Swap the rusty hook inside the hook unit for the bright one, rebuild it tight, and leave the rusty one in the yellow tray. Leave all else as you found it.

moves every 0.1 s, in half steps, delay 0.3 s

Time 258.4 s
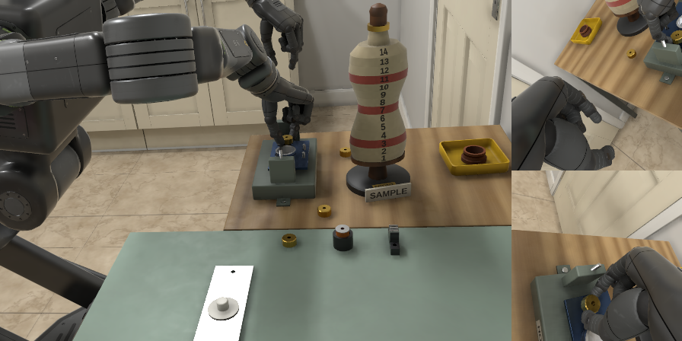C529 R503612489500600500580500560008t515531624i515563625m507545563r489543556l478542551e466543399 L506593542500600500420500561018t515476625i516430626m506456574r490459566l478461560e443548622

R499498497498630499500e538510606
R498498499498632499500
R498498499498630499500e525522615
R498498499498628499500t502512497i502489497e515508608
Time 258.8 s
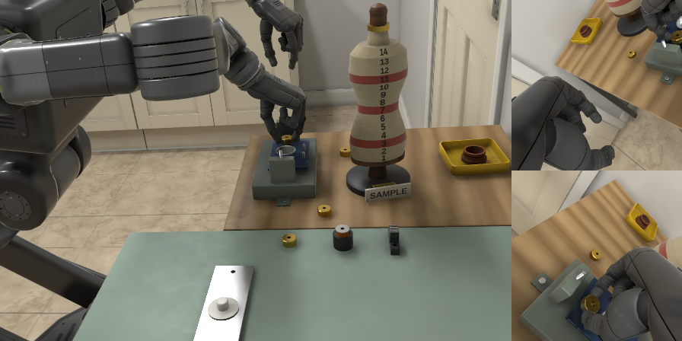C529 R503612489499600501599501487008t515531624i515563625m507545563r489543556l478542551e472546414 L506593542500600500420500561018t515476625i516430626m506456574r490459566l478461560e443548622

R497498498498598499500t501505499i501496499
R497498498497560501500t501500500i500501500
R498498496499520502500t501499500e502518515
R499498497499494502500t501498500i500501500
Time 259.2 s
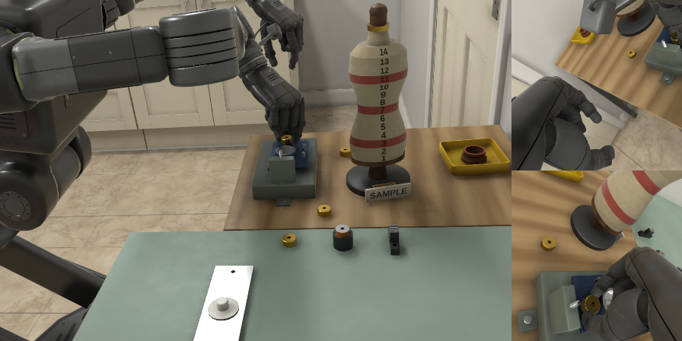C529 R503612489500600500561500421008t514530624i516563625m507545563r489543556l478542551e476548433 L506593542500600500420500561018t515476625i516430626m506456574r490459566l478461560e443548622

R499498497500452500500t501498500i500502500
R498498499501410498500t500499500
R498498499501382498500
R497498498500372500500
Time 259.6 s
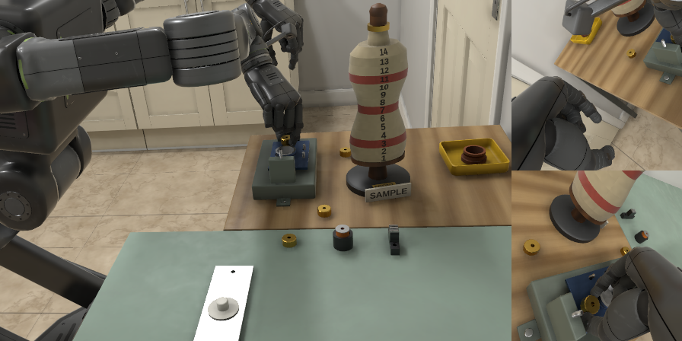C529 R503612489500600500562500421012t515528624i516565626m507545563r489543556l478542551e476550433 L506593542500600500420500561018t515476625i516430626m506456574r490459566l478461560e443548622

R497498498500372500500m500499502r500499502l500499501e471480390
R497498498502370501500m500499506r500498504l500499503
R498498499502376501500m500498507r500499503l500499504e461488403
R499496497502384501500i499500500m500498504r500499506l500499503
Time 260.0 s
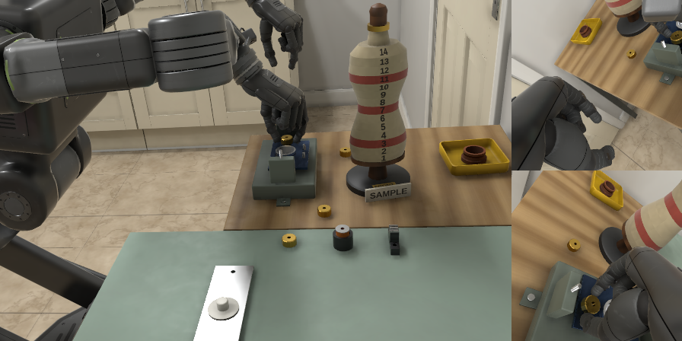C529 R503612489500600499599500488013t515527624i516566626m507544563r489543556l478542551e472546415 L506593542500600500421500561018t515476625i516430626m506456574r490459566l478461560e443548622

R498496499503404499500t500505500i500495500m500500506r500499507l501498506
R498496499503436499500
Rt500505500i500499500
R499498497502498501500t500500499i500497499
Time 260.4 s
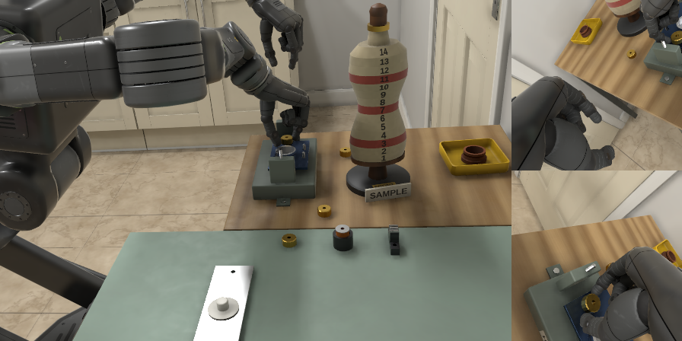C529 R503612489500600499581501559011t515528624i515566626m507542570r490540563l478540556e466544399 L506593542500600500420500561018t515476625i516430626m506456574r490459566l478461560e443548622

R498498499500530500500t500505499i501492498r500500499
R498498499500568500500t501510497i502486496m500500497r500500497l501500498
R498498499500602500500t501514496i502483495
R498498499501620498500i502484495m500500497r500500497l501501497
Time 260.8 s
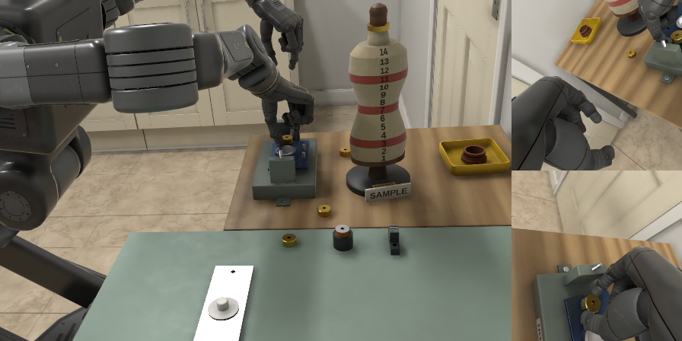C529 R503612489500600500576500565008t515530624i515565626m507543574r490540566l478539559e466544398 L506593542500600500420500561018t515476625i516430626m506456574r490459566l478461560e443548622

R498498499499626497500m500500497r500500497e539512600
R498498499498628499500t502514496m500500497l501500498
R499496497498630499500m500500497r500500497l500500498e530518615
R498498499499632502500t502514496m500500497l500500498e521504614
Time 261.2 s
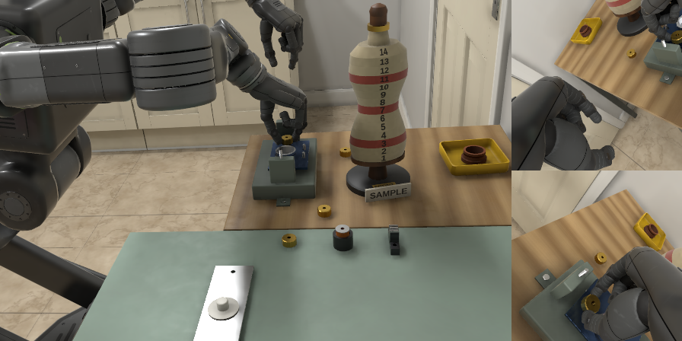C529 R503612489500600500600500500007t514531624i515563625m507543570r490540562l479540556e471548411 L506593542500600500420500561018t515476625i516430626m506456574r490459566l478461560e443548622

R498498499498618499500t501510497i501491497m500500499e512490602
R498496499498584499500t500502499i500498499m500500501r500500501l500500501
R497498498498542499500t500499500i500501500m500500502e502512534
R498498496500508500500t501499500i500501500
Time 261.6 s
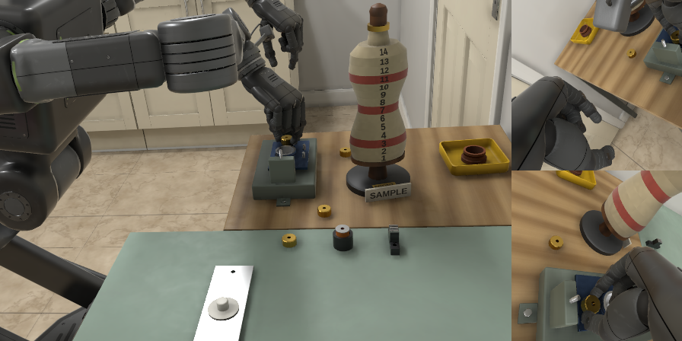C529 R503612489500600500568500426007t514531624i515563625m507543567r490540560l479540554e476548431 L506593542500600500420500561018t515476625i516430626m506456574r490459566l478461560e443548622

R498498496500478500500t501498500i500502500e500512486
R498498499500434500500t501498500i500502500
R498498499502396501500i500502500
R498496499502374501500m500500501r500500501l501500501e483468402
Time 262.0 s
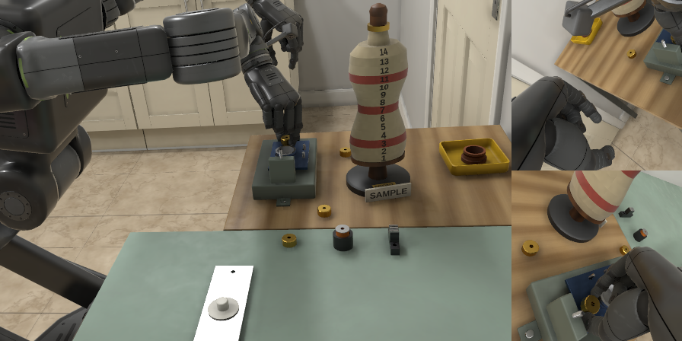C529 R503612489500600500557500418011t514528624i515565625m507543569r490540561l478540555e476550434 L506593542500600500421500561018t515476625i516430626m506456574r490459566l478461560e443548622

R498498496500370500500m500500502r500500502l500500502
R497498498500370500500m500499503r500501503l501499503e469478391
R497498498500372500500m499499503r500500502
R498496499503380499500m499500502r500500502l500500502e462490410
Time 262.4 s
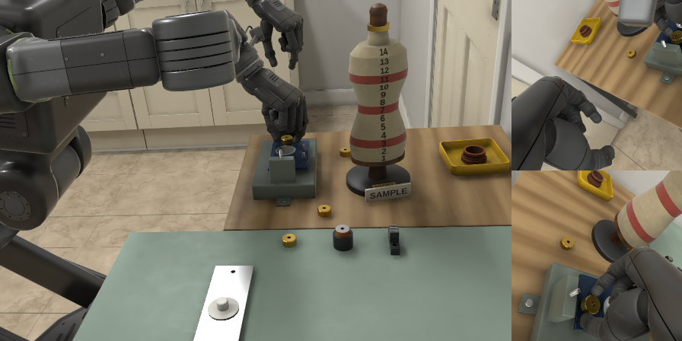C529 R503612489500600500597500476013t515527624i515566625m507543570r490540562l479540556e473546418 L506593542500600500421500561018t515476625i516430626m506456574r490459566l478461560e443548622

R498498499503390499500t501502500i500498500m499501503r500500502l500500502
R498496499503418499500t500505500i500495500m500501502
R500498500503448499500
R500498500502482501500t500504500i500499500
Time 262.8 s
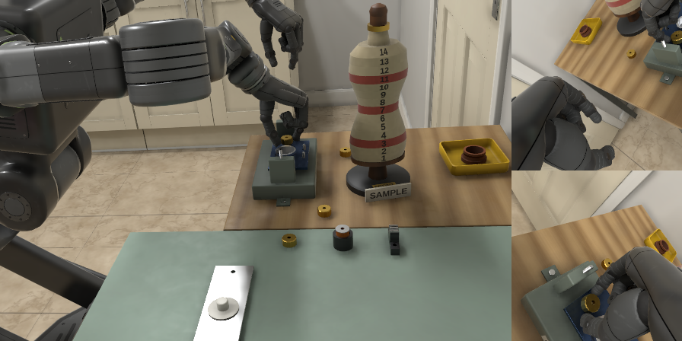C529 R503612489500600499586501552012t515527624i515567626m506543573r490540565l479539559e467544401 L506593542500600500420500561018t515476625i516430626m506456574r490459566l478461560e443548622

R498498499502508501500t500501500i500496499
R497498498500546500500t500507498i501491498m500500499r500500499l500500499
R498498499500582500500t501512496i502486496m500500497r500500497l501500497
R498498499500610500500t502514496i503484495
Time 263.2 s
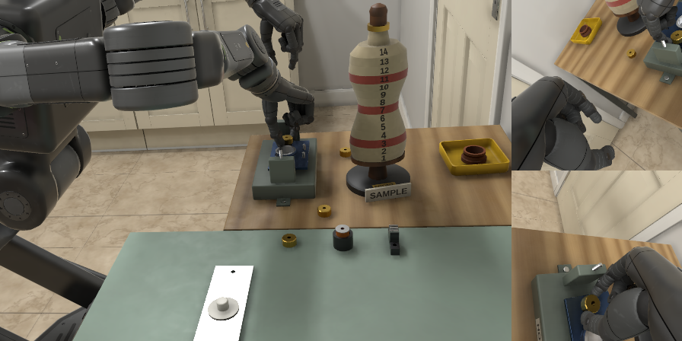C529 R503612489500600499573500568009t515530625i515565626m506543574r490540566l479539560e465544398 L506593542500600500420500561018t515476625i516430626m506456574r490459566l478461560e443548622

R498498499501624498500t502513496m500500497r500500497
R498498499501630498500t502514496i502484495m500500497r500500497l501500497e540514607
R498498499498630499500m500500497
R498496499497628501500m500500497r500500497e527514616
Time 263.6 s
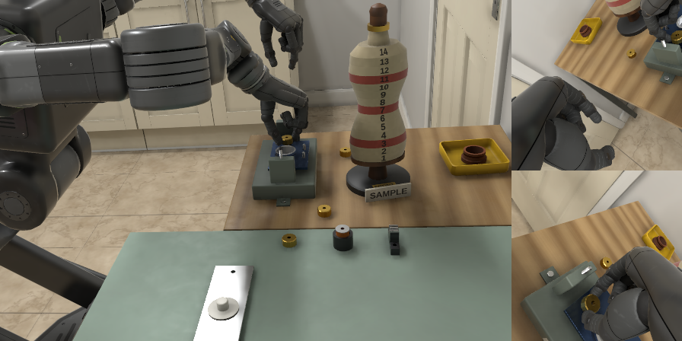C529 R503612489499600500599501512007t514531624i516563626m506543571r490540563l479539557e470547408 L506593542500600500420500561018t515476625i516430626m506456574r490459566l478461560e443548622

R498496499497630501500i502486496l500500498e517494617
R498496499498606499500t501507498i501494498m500500499r500500499l500500499
R498496499498568499500t501500500i501500500m500500502r500500501l500500501
R498498496500532500500t500499500i500501500m500500502
